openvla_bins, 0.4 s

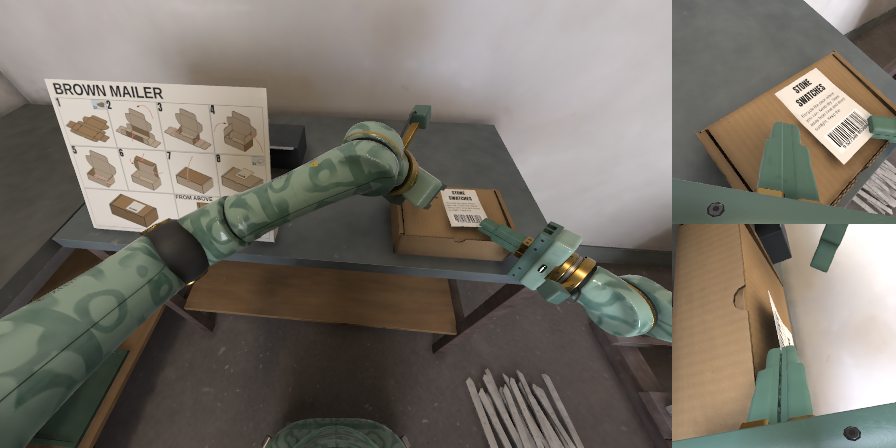R 289 5 485, -63 -54 56, 1 -73 -69, 0. L 173 -73 480, 63 3 77, 59 63 -50, 0. Base. Head 0 52. Camera 466, 0 -62 -78

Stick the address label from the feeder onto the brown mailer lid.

128 128 128 128 128 128 0 185 125 159 127 128 128 1 128 128 128 128 128
